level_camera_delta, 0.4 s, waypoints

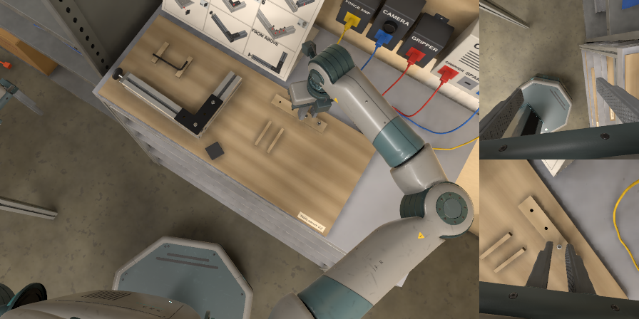R 189 970 362, 0 100 0, 98 0 20, 23. L -479 827 257, 0 100 0, 56 0 83, 128. Base. Camera 1867, 1 97 24, 100 -1 0

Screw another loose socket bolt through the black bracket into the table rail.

R500514501 L500500500 B500500500
